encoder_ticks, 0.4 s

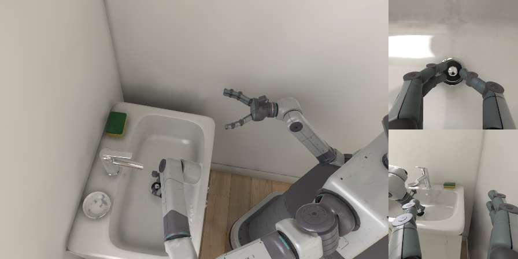R joints 13 -5 -37 124 21 -45 67, 557 123 967, 60 79 -7, 80 -60 5, 126, tips 0 -75 146, 12 74 147, -12 74 147. L joints 65 80 -74 109 -131 68 -6, 522 464 738, 33 31 -89, 69 -72 0, 23, tips 0 20 145, 12 -20 146, -12 -20 144. Torso joints 182. Camera 204 657 1913, 33 -35 -88, -60 -80 9
2194,1986,1623,3460,2289,1535,2812,126,0,-75,146,12,74,147,-12,74,147,2790,2955,1211,3289,558,2824,1975,23,0,20,145,12,-20,146,-12,-20,144,182

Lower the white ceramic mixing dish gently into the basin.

2194,1986,1623,3458,2290,1536,2811,126,0,-75,146,12,74,147,-12,74,147,2795,3086,1236,3366,619,2799,1924,80,0,50,145,12,-49,146,-12,-53,146,183
